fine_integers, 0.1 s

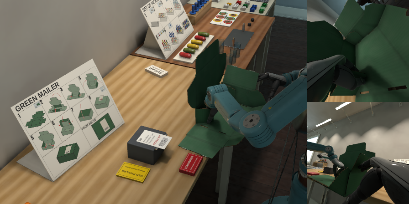R 301 -98 915, 37 80 -48, 75 6 66, 96, tips 15 -12 123, 21 107 124, 4 107 125. L 461 132 871, 17 6 -98, -32 95 0, 0, tips 18 -38 124, 20 -50 123, 6 -48 123. Base. Camera 68 1526 1912, 35 -75 -55, -91 -42 0
30134,-9784,91469,-13972,-21770,-15160,9600,1508,-1243,12293,2099,10701,12372,390,10665,12525,46108,13245,87137,-4868,29181,444,0,1802,-3767,12449,1993,-5003,12339,566,-4819,12323,0,0,0

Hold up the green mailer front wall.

30209,-7772,91779,-13932,-21807,-15301,9600,1535,-1147,12329,2153,10925,12333,464,10700,12523,46116,13246,87051,-4886,29205,428,0,2161,-6477,11245,1972,-3257,11391,519,-4142,11960,0,-1,0
